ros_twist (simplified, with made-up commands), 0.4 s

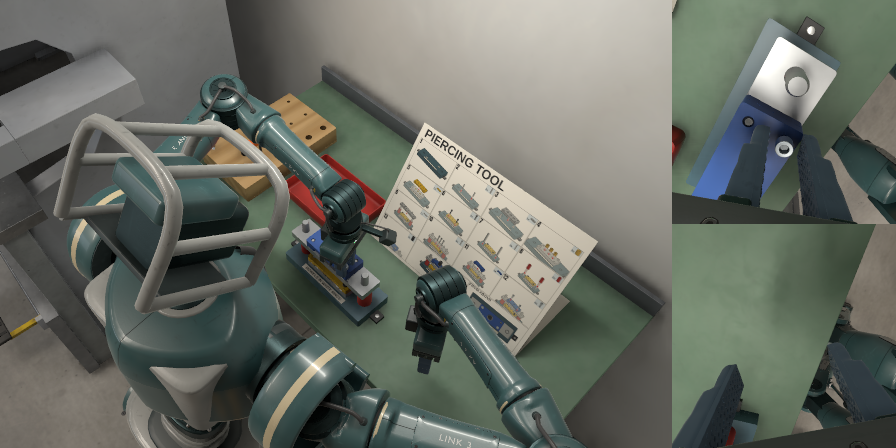R 302 -250 153, 1 0 -100, -92 -40 0, 66. L 351 -10 130, 1 0 -100, -98 -19 -1, 23. Base. Camera -148 -455 1160, 44 41 -80, 66 -75 -2

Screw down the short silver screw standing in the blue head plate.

right_twist: {linear: {x: 0.000, y: 0.000, z: 0.000}, angular: {x: 0.00, y: 0.00, z: 0.00}}
right_gripper: {position: 0.066}
left_twist: {linear: {x: 0.000, y: 0.000, z: 0.000}, angular: {x: -0.01, y: -0.01, z: 1.77}}
left_gripper: {position: 0.023}
cmd_vel: {linear: {x: 0.000, y: 0.000}, angular: {z: 0.000}}
